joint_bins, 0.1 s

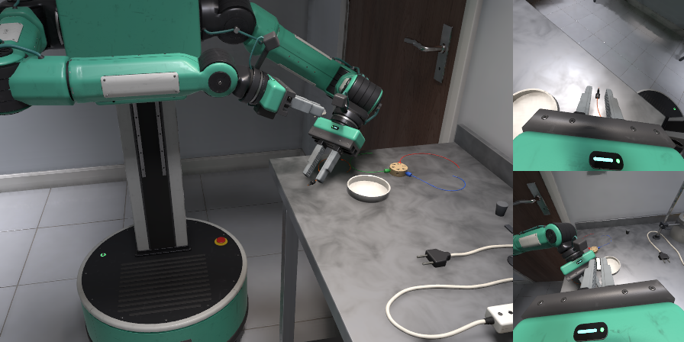R joints 89 -3 -90 86 -85 25 -12, 493 352 1008, -3 91 -42, 100 7 7, 10. L joints -16 55 19 123 90 -69 141, 464 369 844, 43 -61 -67, -82 -58 0, 25. Torso joints 544. Camera 1351 75 1369, -86 16 -49, 19 98 0

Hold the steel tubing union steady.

128 128 128 128 128 128 128 1 128 128 127 128 128 128 128 59 128
